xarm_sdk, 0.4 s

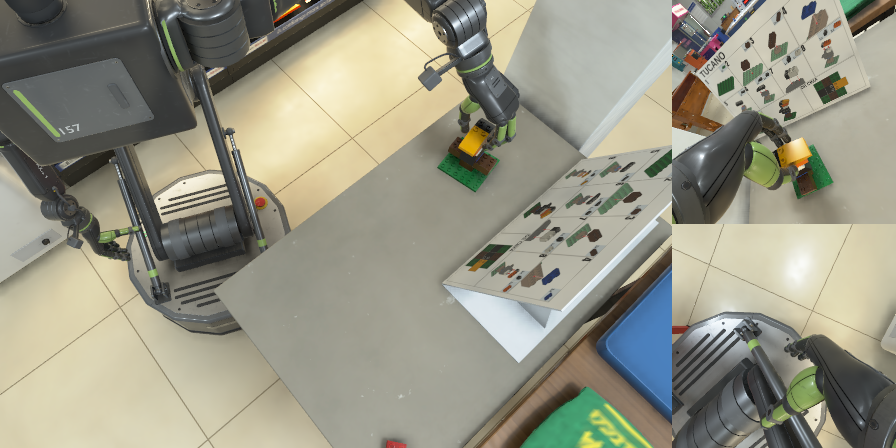R 8 -186 380, 2 78 -63, 27 -61 -74, 96, tips 15 -12 123, 21 106 124, 4 106 125, -13 107 122, -28 104 102. L 242 628 887, 0 -1 -100, -82 -58 1, 35, tips 15 -21 124, 23 -71 125, 6 -71 125, -10 -43 56, -22 -42 51. Base. Camera 651 244 1624, -39 10 -92, 29 96 -2
right.set_servo_cartesian([8.3, -186.4, 380.1, -130.3, -12.9, 9.5])
right.set_gripper_position(850)
right.move_thumb(14.9, -12.1, 123.1)
right.move_index(21.1, 105.7, 124.2)
right.move_middle(3.9, 106.3, 125.3)
right.move_ring(-12.5, 106.7, 121.6)
right.move_little(-28.2, 104.4, 102.2)
left.set_servo_cartesian([241.7, 627.7, 886.6, 179.5, -0.4, -54.7])
left.set_gripper_position(310)
left.move_thumb(14.6, -20.7, 124.5)
left.move_index(23.4, -70.5, 125.4)
left.move_middle(6.2, -70.9, 125.1)
left.move_ring(-9.9, -43.0, 56.2)
left.move_little(-22.0, -41.8, 50.8)
base.move(0.0, 0.0, 0.0)

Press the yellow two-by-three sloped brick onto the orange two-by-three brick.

right.set_servo_cartesian([8.3, -186.5, 380.0, -130.3, -12.8, 9.5])
right.move_thumb(14.9, -12.0, 123.1)
right.move_index(21.1, 105.6, 124.3)
right.move_ring(-12.6, 106.7, 121.6)
left.set_servo_cartesian([235.4, 615.9, 947.0, 179.5, -0.3, -54.7])
left.set_gripper_position(703)
left.move_thumb(14.6, 0.4, 124.5)
left.move_index(23.5, -94.5, 125.5)
left.move_middle(6.2, -93.6, 125.1)
left.move_ring(-9.8, -40.0, 63.8)
left.move_little(-21.1, -39.8, 57.2)
base.move(0.0, -0.2, 0.0)
